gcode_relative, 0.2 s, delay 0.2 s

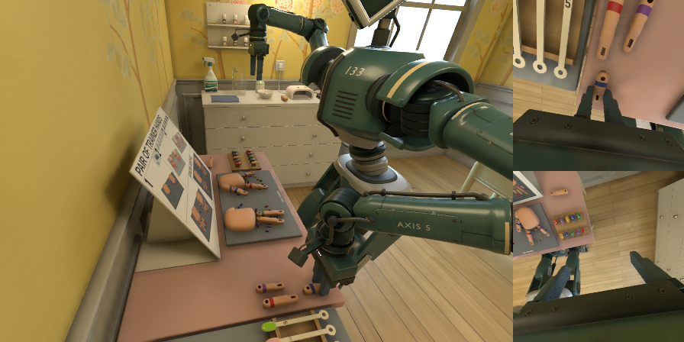R 260 -404 333, 0 0 -100, 0 -100 0, 110. L 265 332 18, 0 -1 -100, 5 -100 1, 19. Base. Camera 495 621 488, -21 -84 -50, -97 22 4

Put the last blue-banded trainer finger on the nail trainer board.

T2 G91 G1 X0.7 Y-1.6 Z17.7 A0.0 B0.0 C0.0 S0.0
